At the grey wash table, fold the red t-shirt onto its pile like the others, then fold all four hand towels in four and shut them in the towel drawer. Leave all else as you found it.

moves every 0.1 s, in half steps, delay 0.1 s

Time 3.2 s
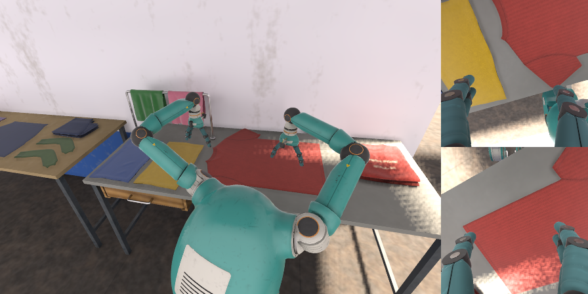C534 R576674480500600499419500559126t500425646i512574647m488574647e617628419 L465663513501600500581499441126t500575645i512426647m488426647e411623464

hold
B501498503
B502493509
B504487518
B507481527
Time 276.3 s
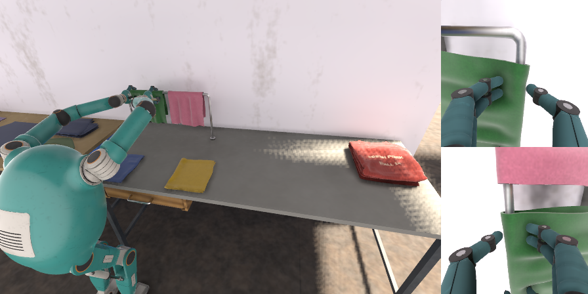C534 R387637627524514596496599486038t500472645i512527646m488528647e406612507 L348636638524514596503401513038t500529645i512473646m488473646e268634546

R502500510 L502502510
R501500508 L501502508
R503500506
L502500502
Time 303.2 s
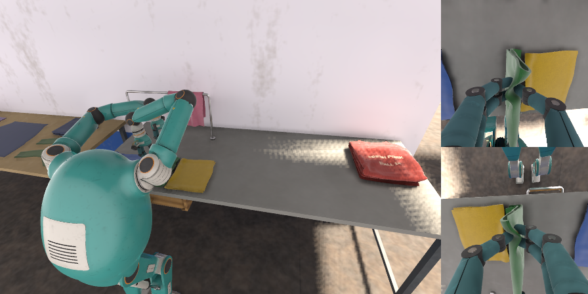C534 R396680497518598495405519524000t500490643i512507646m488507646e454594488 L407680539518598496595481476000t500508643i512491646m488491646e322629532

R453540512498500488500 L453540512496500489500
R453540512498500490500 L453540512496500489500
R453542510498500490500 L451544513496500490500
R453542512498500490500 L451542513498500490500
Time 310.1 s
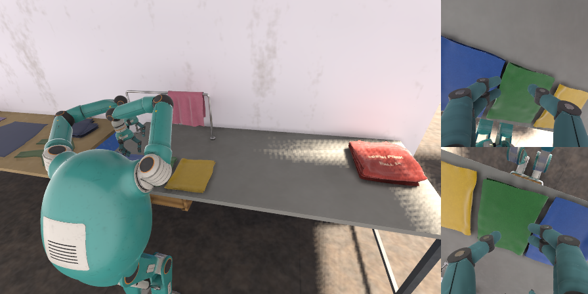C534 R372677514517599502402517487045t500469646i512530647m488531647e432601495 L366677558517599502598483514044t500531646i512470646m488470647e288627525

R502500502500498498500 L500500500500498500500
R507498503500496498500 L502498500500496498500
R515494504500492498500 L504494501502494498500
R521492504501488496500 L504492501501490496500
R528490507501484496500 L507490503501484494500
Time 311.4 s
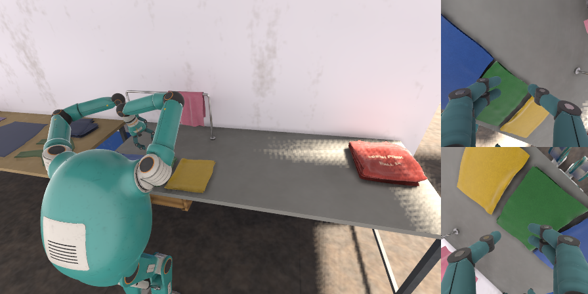C534 R395668524527595518420532449045t500469646i512530647m488531647e449596490 L373668560527595518580467551044t500531646i512470646m488470647e287624524

R551476534508474488500 L520476509508472490500
R551476534510476488500 L522476508510476490500
R549476534510476490500 L524476508510478490500
R545476537510478490500 L524478510508478490500
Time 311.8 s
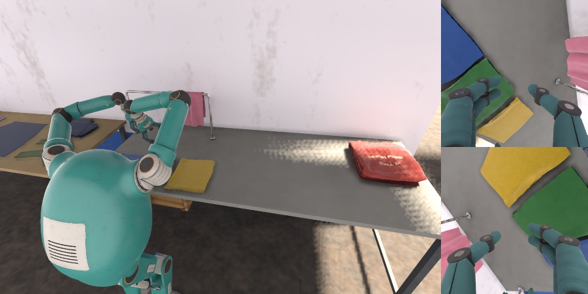C534 R406663532530591529435542437045t500469646i512530647m488531647e457594487 L377663562530591530565458563044t500531646i512470646m488470647e289622524

R543478537510480490500 L524478512510478490500
R541478537510482490500 L523476516512480490500e519484503
R541476536512482490500e525492481 L525476516513484492500
R539474536512482490500e523492482 L525476518513484492500
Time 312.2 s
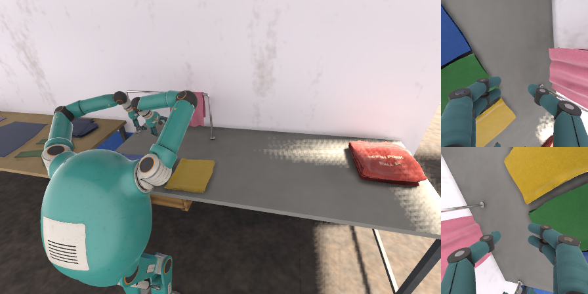C534 R416658541531586541448551432045t500469646i512530647m488531647e464594483 L383657565531585542551448568044t500531646i512470646m488470647e293619525

R539474538513484492500e527498483 L526476520513484492500
R537476540513486492500e524500486 L524476522513486492500
R538474542515486491500 L526474524513486492500
R536474542517486493500 L527476526515484491500
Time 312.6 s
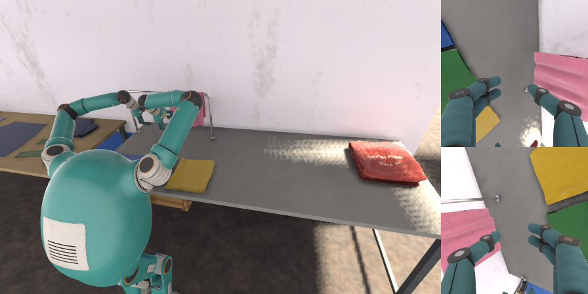C534 R425651551531578554462562432045t500469646i512530647m488531647e470593480 L389651571531578554538437568044t500531646i512470646m488470647e298617526

R536476542515486493500 L527476526517484493500
R536476544515486491500 L527476528517486493500
R537474546517486491500 L528474530515488493500
R535474549517488493500 L528474532515488493500
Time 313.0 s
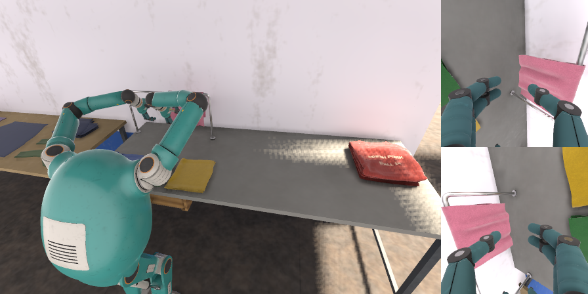C534 R432646560529571565472571435045t500469646i512530647m488531647e475595477 L395646577529570565528429564044t500531646i512470646m488470647e305616528

R535474549517488495500 L526474534517488493500
R533474549519488493500e518506489 L526474534519488493500
R533474551519490493500e513504492 L527474536519490493500
R531472551519492495500 L527474538519492495500
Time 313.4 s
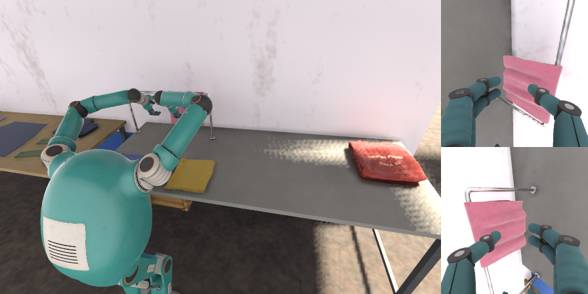C534 R440640571526560576481580443045t500469646i512530647m488531647e478597476 L401640584526560576519420557044t500531646i512470646m488470647e313616529

R531474551519492495500 L527474540519492495500
R531476547517492495500 L527476540517492495500
R526478544515494495500 L523478537515494495500
R521480539515496495500 L518480533515496495500
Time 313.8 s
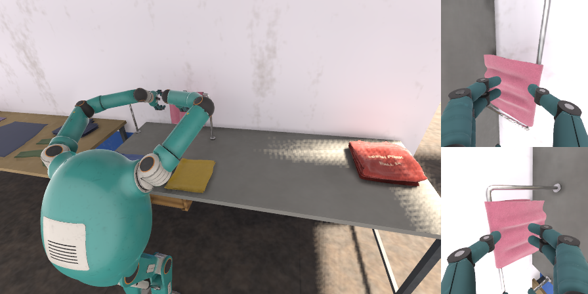C534 R446634583523548585487588454045t500469646i512530647m488531647e480600476 L407634593523548585513412546044t500531646i512470646m488470647e321616529

R516482532514496498500 L515484530514498498500
R515486526510498498500 L512486524510498498500
R512490520508500499500 L511490516508498499500
R506492513506498499500 L506494513506500499500
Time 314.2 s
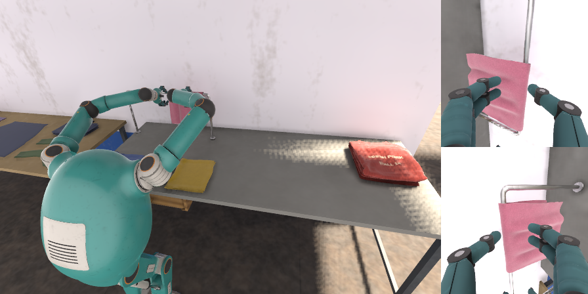C534 R450631590523540589490592461045t500469646i512530647m488531647e480602477 L410630600522540589510408539044t500531646i512470646m488470647e325617529

R503496508504500499500 L503496508504500497500
L503498504
hold
R500500500
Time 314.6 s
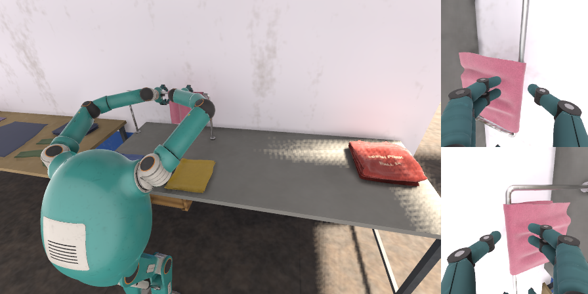C534 R451630591523538590490593463045t500469646i512530647m488531647e480602478 L411630601523537590509407536044t500531646i512470646m488470647e326617529

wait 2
R500502502 L500502502
R503504506502498500500m500499500 L501504506502500500500
R504508511506498497500 L504508511506500499500
R507512517508500497500t500501500i500499500 L507510517508500499500t500499500i500501500m500501500
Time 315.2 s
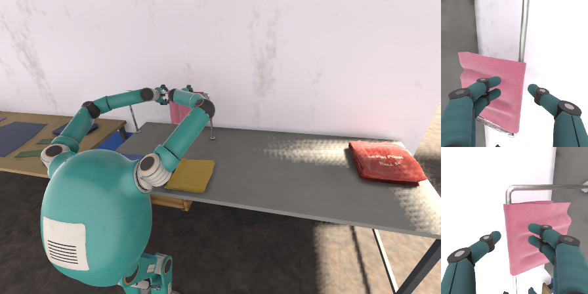C534 R451630592522537590491593465045t500469646i512530647m488530647e480603478 L411630602523536590509407535044t500531646i512470646m488470647e326618529

R508516523508500499500 L510514523508500499500
R509518527510500498500 L512514524510500498500
R509518527512500498500t500504499i500496499m500497499 L513514526512500498500t500496499i500503499m500503499e516512501
R510516525512500498500t500501500i500499500m500499500 L511514527512500498500t500499500i500501500m500501500
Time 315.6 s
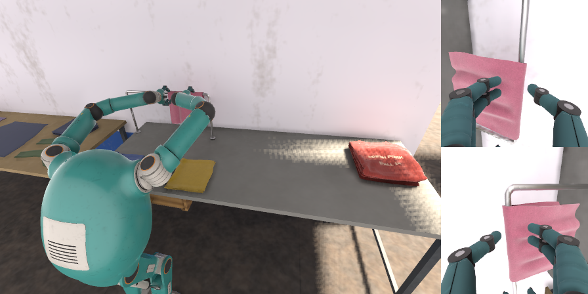C534 R453634597523530593493595471043t500469646i512530647m488530647e480608481 L414633607523530593507405529043t500530646i512471646m488470647e329621530

R508514525511500496500t500504499i500497499m500497499 L510514525511500496500t500496499i500503500m500503500
R506514523511500496500t500499500i500500501m500501500e492516514 L508514523511500496500t500500501i500501500m500501500
R508510521514500498500t500503500i500497500m500498500 L506510521514500498500t500497500i500502500m500502500
R505508519512500498500t500499500i500501500m500501500 L507508519512500498500t500500501i500500501m500500501
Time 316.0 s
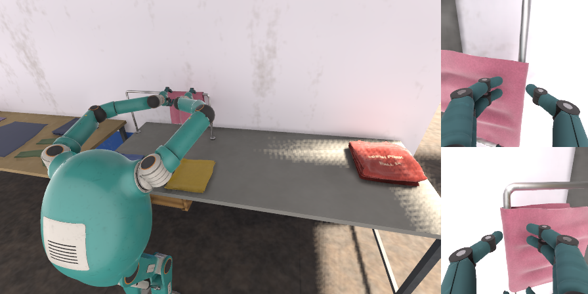C534 R455637603523521595495598480039t500472645i512528647m488528646e479612484 L416636613523521595505402520038t500528645i512473646m488473646e332626530

R505508517510500496500t500503500i500498499m500498500 L507506517510500498500t500501500m500501500
R505506515508500497500t500499501i500501500m500499501 L505506515508500499500
R505504515t500499500 L502504514t500501500
R502500514 L502502514
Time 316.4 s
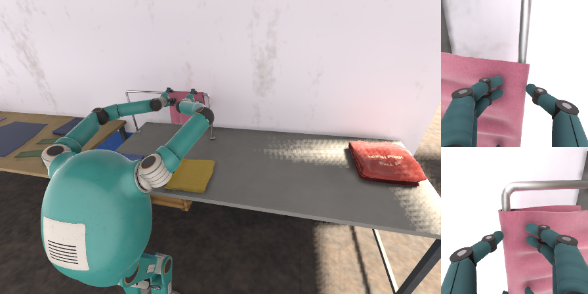C534 R456638607524514596497599486037t500473646i512527646m488527647e477616487 L417637616524514596504401514038t500528646i512473647m488473647e334628530

R504502511 L502502512i500500499m500499500e508496497
R504502511 L502502512e510490496
R504502511 L504500511e509488494
R502502510 L504502510e510494496
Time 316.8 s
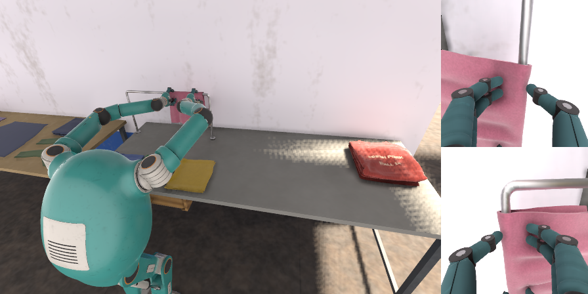C534 R457638609524514596497599486038t500472645i512527647m488527647e476617488 L418637619524514596504401513038t500528646i512473646m488473646e337627529

R502500510 L503502508e508498497
R501502508 L502502510
R501500508t500501501 L501500508
R501502506t500502501 L501504506t500498499
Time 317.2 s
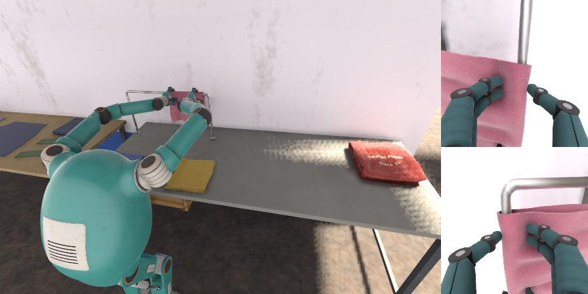C534 R457638611524514596497599486039t500471645i512527647m488527647e475617489 L418637621524514596504401513039t500529646i512473646m488473646e338627529

R501502504 L501502504
R501502504
hold
Rt500502499
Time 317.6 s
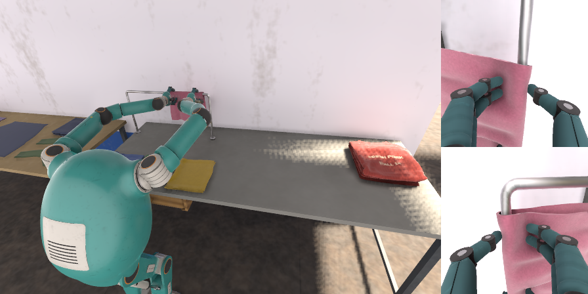C534 R457638612524514596497599486039t500471646i512527647m488527647e474617489 L418637621524514596504401513039t500529645i512473646m488473646e339627529

Rt500503499
hold
Lt500496499i500502499m500503499
Rt500502499i500495500m500494499 Lt500492498i500505499m500506499
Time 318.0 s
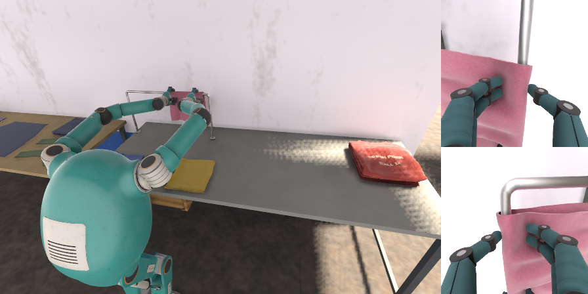C534 R457638612524514596497599486039t500471646i512527647m488527647e474617489 L418637621524514596504401513039t500529645i512473646m488473646e339627529

R500500502t500501500m500494500 L501500504t500490498i500507499m500507499
R500498502i500495500m500494500 L500498502t500490498m500506499
R500496502i500495500m500495500 L500498502t500490498i500505499m500505499
R500496502i500495500m500494500 Lt500490497i500504499m500504499
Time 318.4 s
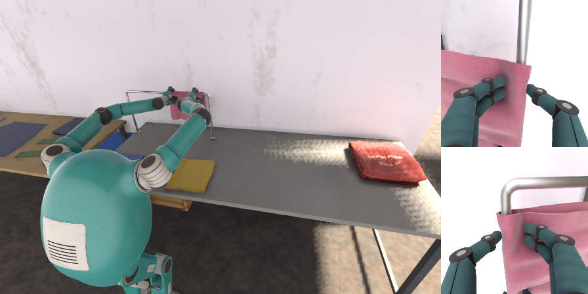C534 R457638612524514596497599486033t500471646i512522647m488520647e474617489 L418636622524514596504401513028t500525645i512480645m488480645e339626529

R500494502i500495500m500494500 L500500500t500491498i500504500m500504500
Ri500495500m500494500 L500500500t500491498i500503500m500503500
R500494500i500495500m500494500 L500498502i500503500m500503500
Ri500495500m500494500 L500498502t500491498i500503500m500503500
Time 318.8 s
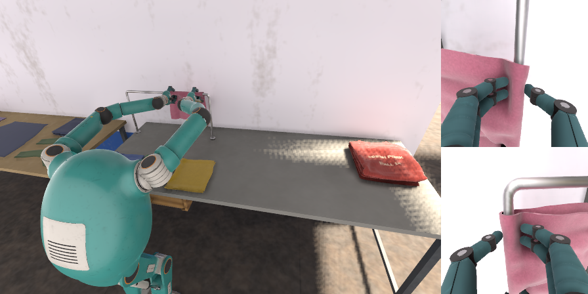C534 R457637612524514596497599486026t500472646i512516647m488514647e474616489 L418635622524514596504401513021t500521644i512483645m488483645e339626529

R500496500i500495500m500494500 Lt500491498
R500496502i500495500m500493499 L500500500i500504499m500504499
Ri500494500m500492499 L500498500t500491498i500505499
R500494502i500493499m500496498 Lm500505499
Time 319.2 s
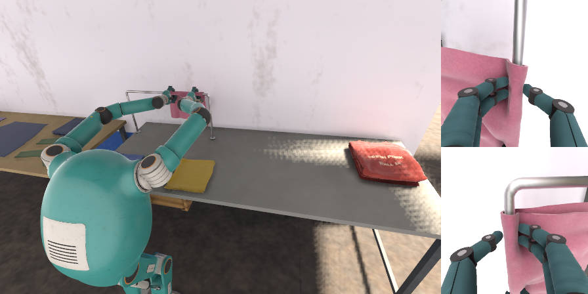C534 R457637612524514596497599486024t500472646i512514647m488513648e474616489 L418635622524514596504401513020t500520645i512483645m488483646e339626529

Ri500492499 L500498500
R500492502t500503499i500495498m500493497 Lt500491497
Rt500507498i500492497m500490497 L500498502i500506498m500506498
Rt500506500i500495498m500496499
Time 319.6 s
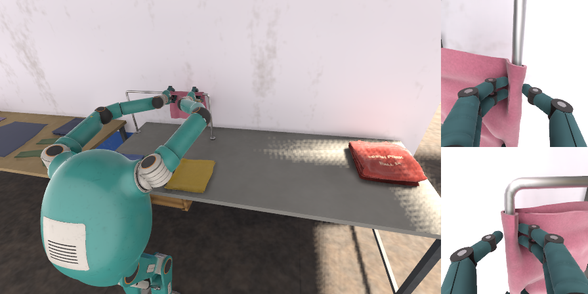C534 R457637612524515596497599486023t500473645i512514648m488513648e474616489 L418635622524514596504401514019t500519645i512482646m488483646e339626529

Li500507498
Rt500504500i500495498
Rt500505500i500495498m500495498
Rt500505500
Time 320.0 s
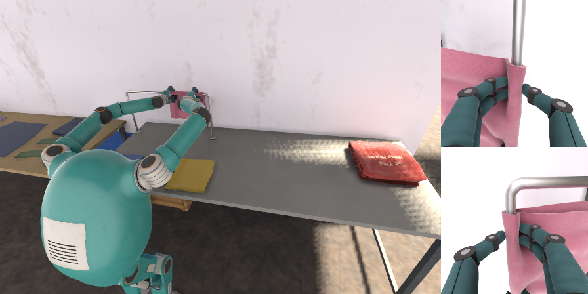C534 R457636612524514596497599486020t500478646i512515649m488515649e474616489 L418635622524514596504401514019t500518645i512482646m488482646e339626529

Rt500505500
Rt500506500i500494498m500494498
Rt500504499i500494498m500494498
Rt500506498i500491497m500491497
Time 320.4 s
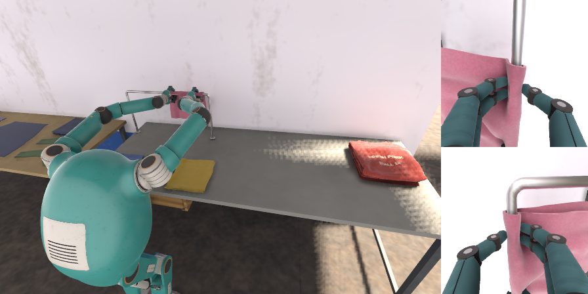C534 R457636612524514596497599486019t500480647i512517649m488517649e474616489 L418635622524514596504401514019t500518645i512482646m488482646e339626529

Rt500510496i500487495m500487495
Rt500512495i500485495m500485495
hold
Rt500513495i500485495m500485495 Lt500491497i500508498m500508498
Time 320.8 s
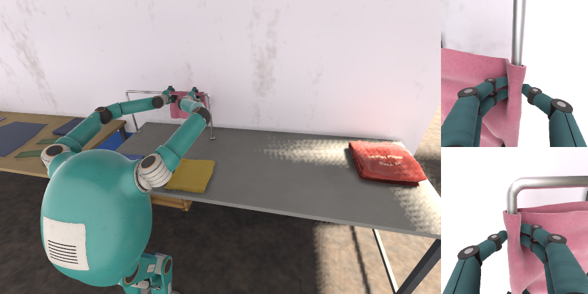C534 R457636612524514596497599486018t500481646i512516648m488516648e474616489 L418635622524514596504401514019t500518645i512482646m488482646e339626529

Rt500515494i500484494m500484494 Lt500489496i500509497m500509497
R500500500
R500500498 L500500500t500489496
Ri500484494m500484494 L500500498
R499500496
L499498496
R499500494
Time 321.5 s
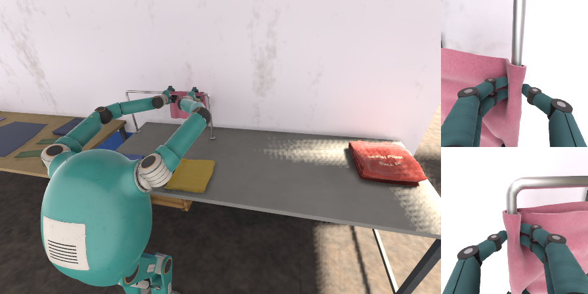C534 R457636612524514596497599486018t500481646i512516648m488515648e474616489 L418635622524514596504401514019t500518645i512482646m488483646e339626529

L499498494
R499498492
L499498494
R499498492 L499498492
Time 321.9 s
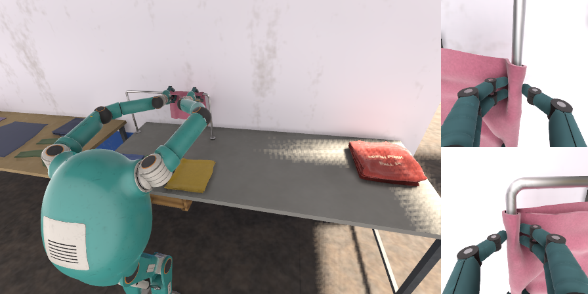C534 R457636612524514596497599486018t500480646i512515648m488515648e475616489 L418635621524514596504401514019t500518645i512482646m488483646e338625529

R499498492
R499498492 L499498494t500489496i500509497m500509497
L499498496
R500498498 L500498498t500489496i500508498
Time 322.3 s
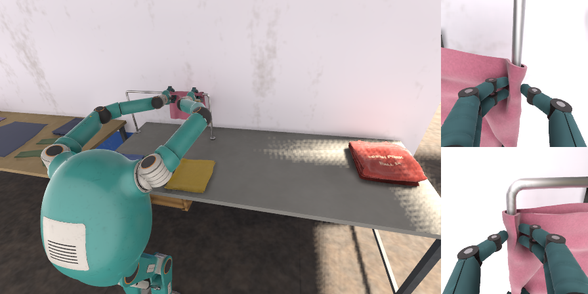C534 R457636610524514596497599486013t500483645i512514648m488513648e475615488 L418634620524514596504401513015t500517644i512485645m488484646e337625529

R502500502
R503500504 L499502504i500506499m500507498
L499502504t500494498i500506499m500507498
R503498504 L498502502t500494498
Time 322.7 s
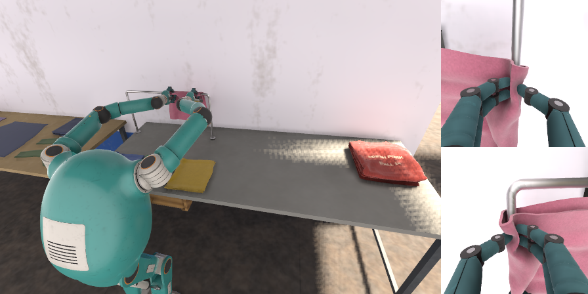C534 R456636609524514596497599486004t500489643i512510646m488511647e476615488 L418634619524514596504401513007t500511643i512487645m488487645e337625529

R502498502 Lt500494498i500506498m500507498
L499500504t500494498i500506498
R502498502 L498500502
L498500502t500494498
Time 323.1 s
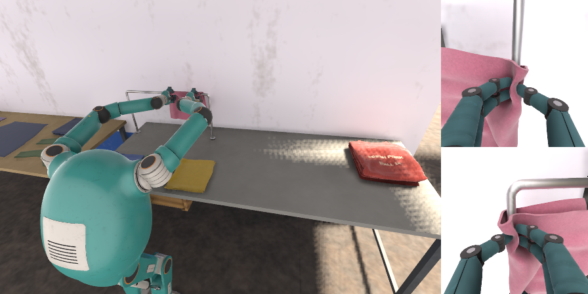C534 R456636609524514596497599486004t500489643i512509646m488511647e476615487 L418634619524514596504401513005t500510643i512488645m488488645e336625529

R502498500 L498500500t500494498i500506498m500507498
hold
R500498500 L500500500
R500498498 L500500500t500493497i500506498
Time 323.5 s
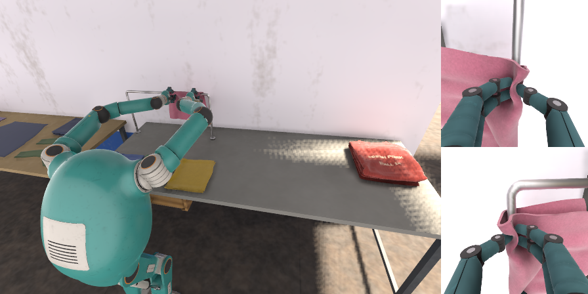C534 R456636609524514596497599486003t500489643i512509646m488510646e476615487 L418634618524514596504401513004t500510643i512489645m488489645e336625529

L500498498
R502500500 Lm500507498
R500500498 L500500498i500507498
R500500498 L499500496
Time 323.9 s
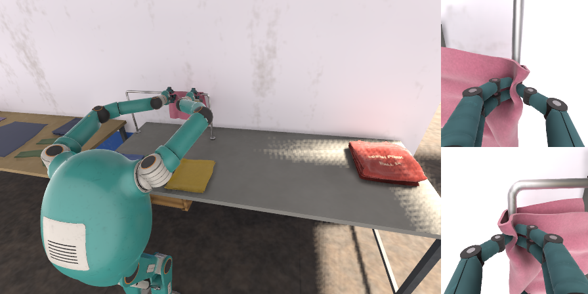C534 R456635608524514596497599486003t500489643i512509646m488509646e477615487 L417634618524514596504401514003t500510643i512489645m488490645e336624529

R500500498
R499500496 L499498496t500492497
R499500496 L497498496
R499500494 L497498494
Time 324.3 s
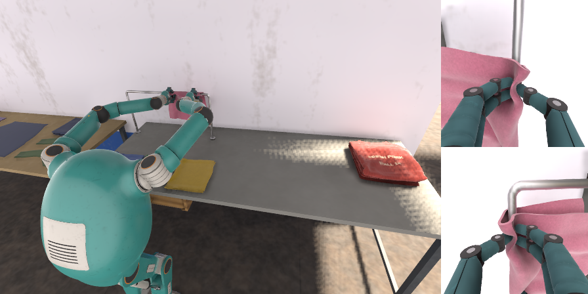C534 R456635607524514596497599486002t500489643i512509646m488508646e477614486 L417634617524514596504401513003t500510643i512490645m488490645e335624529

R497500494 L499500494
R497498494 L501500494m500508497
R499498494 L499498494i500507498
R499498494 L499498494
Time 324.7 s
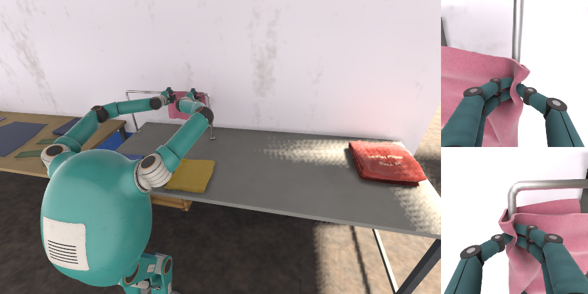C534 R456635606524514596497599486002t500489643i512509646m488508646e478614486 L417634616524514596504401513003t500510643i512490645m488490645e334624530

R499500494 L499498494
R499500496
Lt500491496
hold
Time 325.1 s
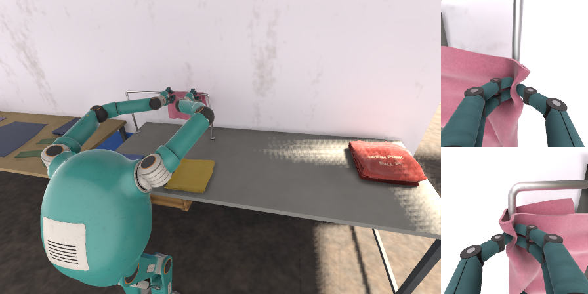C534 R455635605524514596497599486003t500489643i512509646m488508646e478614485 L417634615524514596504401513003t500510644i512490645m488490645e333624530

hold
hold
hold
hold
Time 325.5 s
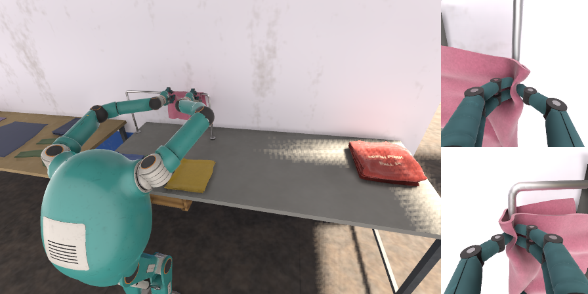C534 R455635605524514596497599486002t500489643i512509646m488508646e478614485 L417634615524514596504401513003t500510644i512490645m488490645e333624530

hold
hold
hold
hold
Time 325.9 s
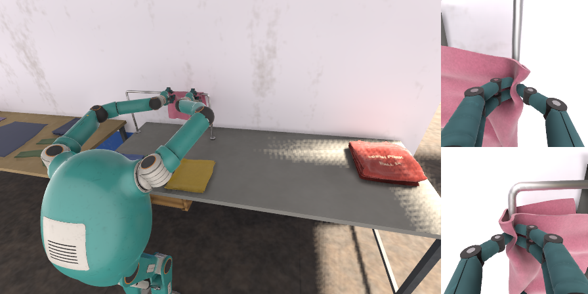C534 R455635605524514596497599486003t500489643i512509646m488508646e478614485 L417634615524514596504401513003t500510644i512490645m488490645e333624530

R500496498 L500498498
R500494498498500500500 L500494498498500500500
R497488496496500503500 L497488496496500501500
R497482492494500503500 L497482492494500501500
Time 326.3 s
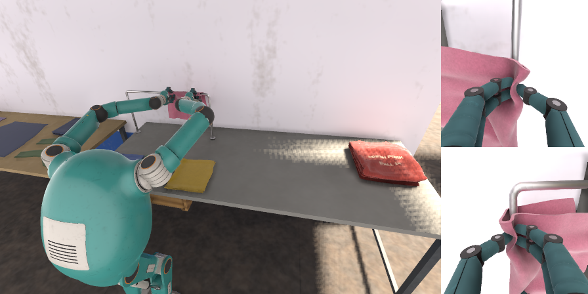C534 R455633605524516596496599484002t500489643i512509646m488508646e478613485 L416632614524516596504401515003t500510644i512490645m488490645e333623529

R496476490490500502500 L496476490490500502500
R496470489488500502500 L496470487488500502500
R495464485486500502500 L495466485486500502500e494466491
R495460481485500505500 L495464481484500503500e498462490
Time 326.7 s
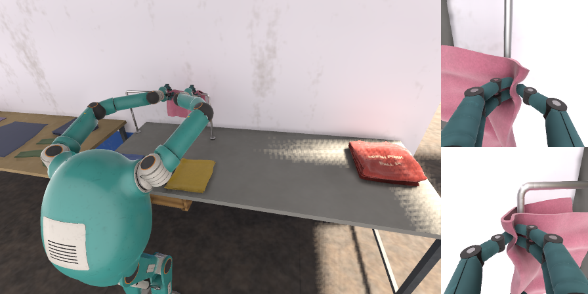C534 R454626602523526594494597475002t500489643i512509646m488508646e478606482 L415625611523525594506403525003t500510643i512490645m488490645e332617528

R494458475483500505500 L494458477483500505500
R493458473481500505500 L491458473479500506500
R493460471479500506500 L491460469478500504500
R492464467479500506500 L492466467479500506500
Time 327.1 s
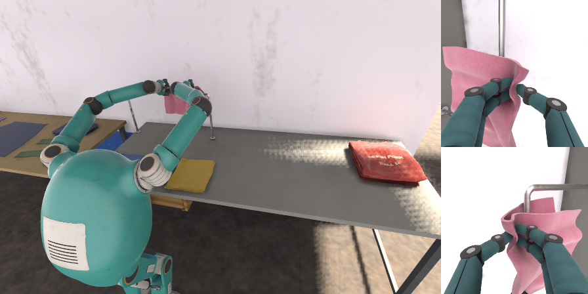C534 R453618595522540589490592461002t500489643i512509646m488508646e476599479 L413617605522540589509408539003t500510643i512490645m488490646e332609526

R490468465479500506500 L492470465479500506500
R489470461477502506500e489470484 L493472461476502504500
R488472457476500504500e489470484 L490474457477500506500
R488474455476500504500e491474485 L488474453477500506500t500492497
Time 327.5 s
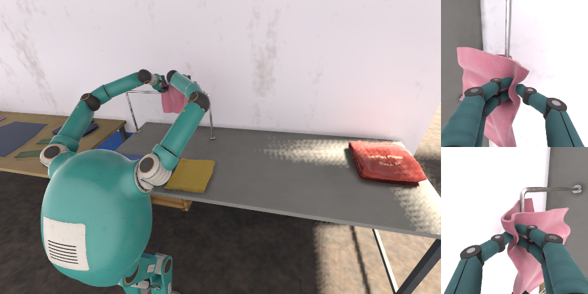C534 R450612586520556581487583446002t500489643i512509646m488508646e475592475 L411611596520556581514417554003t500509643i512490646m488489646e333603523

R490478453477500506500 L489476451477500506500
R487478451477500506500 L489480451477500506500
R489484451479500506500 L489486451479500506500
R488484453479500506500 L488486453478500504500i500508497m500509497
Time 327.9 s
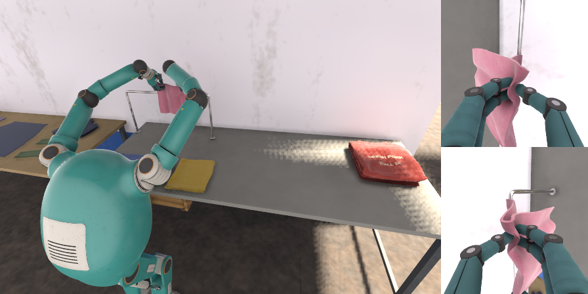C534 R448608575517569570484572433002t500489643i512509646m488508646e474588472 L409608585517569570517428567002t500509643i512490646m488489646e334598520

R490492455479502506500 L488490457479500506500
R491496459481502505500 L491498461481502505500t500492497
R493502459481504505500 L493502463481504505500
R491506459481506505500e492486491 L492504465481506505500t500491496
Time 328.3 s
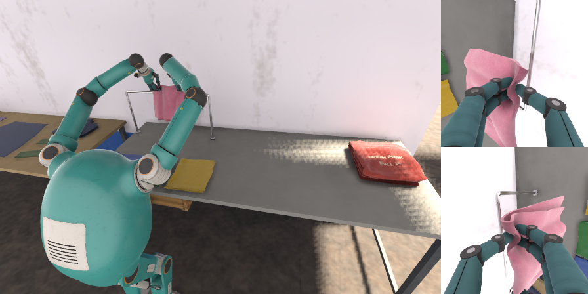C534 R446607566515578560480562424002t500489643i512509646m488508646e473586471 L407607577516578560520438576002t500509644i512490646m488489646e334595518

R490508457481508505500 L494508467483508505500
R490510455483512505500 L495512470483510505500
R490514453483514505500 L495516472481514505500
R490516453483516505500 L497516474483516505500m500510496
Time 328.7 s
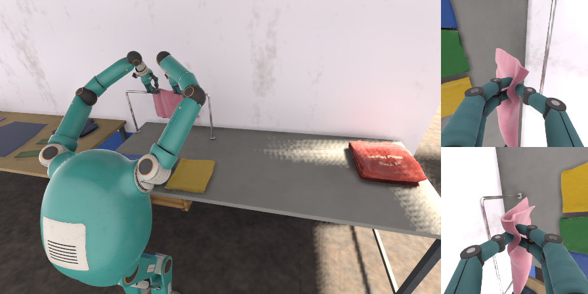C534 R444610556517586548471551419002t500490642i512509646m488508646e472584469 L406610569517586547529450581002t500509643i512490646m488489646e334595518

R490518453483518507500t500506498 L498518476483516507500
R488520453483518507500 L500520478483518507500
R488522453483520509500e501494492 L502522477485520507500
R488522453485522509500e500492490 L502522479485522507500
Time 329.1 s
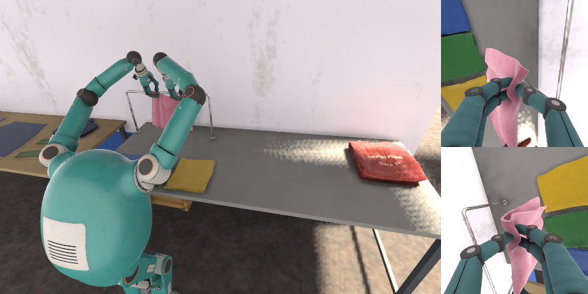C534 R441615544518593533455537419002t500490642i512509646m488508646e473583467 L405615563518593532545463581002t500509643i512490646m488489646e334597520

R488522453487522508500 L502522479487522508500
R488522453487522508500 L504522479489522508500
R488522455487522508500 L507522481489522508500
R488522457489520508500 L507522483489522508500
